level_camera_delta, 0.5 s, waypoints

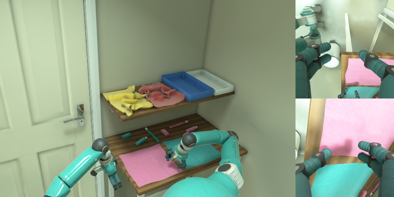R 182 1006 1194, -22 91 36, -73 -40 56, 48, tips 0 -33 146, 12 32 147, -12 32 147. L -123 946 972, 22 97 14, -46 -2 89, 49, tips 0 34 145, 12 -32 147, -12 -32 147. Base. Camera 1069, 2 46 89, 100 -4 0

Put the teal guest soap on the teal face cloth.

R500500500500500500499t500500500i500500500m500500500 L500500500500500500501t500500500i500500500m500500500 B519495500
